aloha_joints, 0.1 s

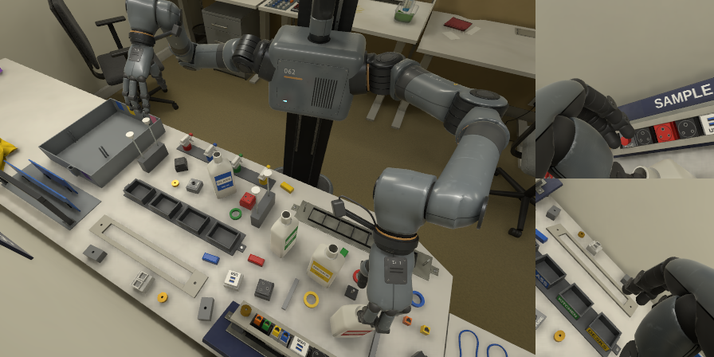R joints -28 65 73 139 94 -100 22, 332 -434 322, 0 0 -100, 100 0 0, 96, tips 17 -13 122, 29 106 123, 6 107 125, -18 107 121. L joints 91 60 -72 65 -104 72 -140, 720 212 271, -1 0 -100, -98 -22 1, 37, tips 17 -20 124, 26 -74 125, 6 -74 125, -13 -40 67. Torso joints 576. Base. Camera 883 72 794, -58 -17 -79, -27 96 0
[1.588, 1.041, -1.251, 1.142, -1.817, 1.254, -2.440, 0.39, 0.017, -0.020, 0.124, 0.026, -0.074, 0.125, 0.006, -0.074, 0.125, -0.013, -0.040, 0.067, -0.492, 1.137, 1.266, 2.434, 1.637, -1.738, 0.383, 1.00, 0.017, -0.013, 0.122, 0.029, 0.106, 0.123, 0.006, 0.107, 0.125, -0.018, 0.107, 0.121, 0.576, 0.000, 0.000, 0.000]

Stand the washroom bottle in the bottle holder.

[1.554, 1.043, -1.255, 1.082, -1.819, 1.214, -2.478, 0.39, 0.017, -0.020, 0.124, 0.026, -0.074, 0.125, 0.006, -0.074, 0.124, -0.013, -0.040, 0.066, -0.493, 1.137, 1.265, 2.434, 1.637, -1.738, 0.382, 1.00, 0.017, -0.013, 0.122, 0.029, 0.106, 0.124, 0.006, 0.107, 0.125, -0.018, 0.107, 0.121, 0.576, 0.000, 0.000, 0.000]
